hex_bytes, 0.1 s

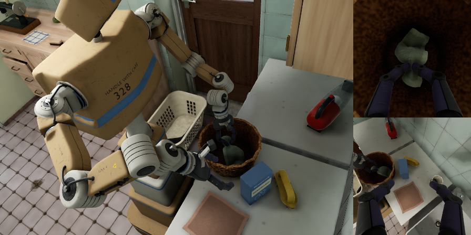R 0 727 418, 57 79 23, 37 0 -93, 78, tips 0 -48 146, 0 47 147. L 46 1042 743, 12 94 -31, -94 0 -33, 1, tips 0 7 146, 0 -10 147. Camera 1139, -14 74 66, 98 18 0

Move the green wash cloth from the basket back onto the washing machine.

80080080080080080061B800800800800800800800800800800800800FFF800800800800800800
